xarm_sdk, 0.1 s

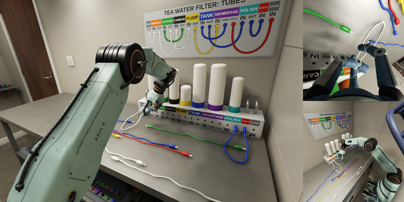R 581 162 75, -3 43 -90, -5 90 43, 31, tips 0 29 103, 19 11 147, -18 11 146. Base. Camera -52 -248 430, 80 49 -35, 50 -86 -6
arm.set_servo_cartesian([580.9, 162.4, 75.4, 154.3, 0.0, -176.6])
arm.set_gripper_position(188)
arm.move_thumb(0.0, 28.7, 102.8)
arm.move_index(18.6, 10.7, 146.7)
arm.move_middle(-18.0, 10.8, 146.2)
base.move(0.0, 0.0, 0.0)

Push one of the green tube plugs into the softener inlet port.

arm.set_servo_cartesian([568.4, 143.5, 65.5, 155.7, 0.2, -166.4])
arm.set_gripper_position(187)
arm.move_index(18.5, 10.7, 146.7)
arm.move_middle(-17.8, 10.8, 146.2)
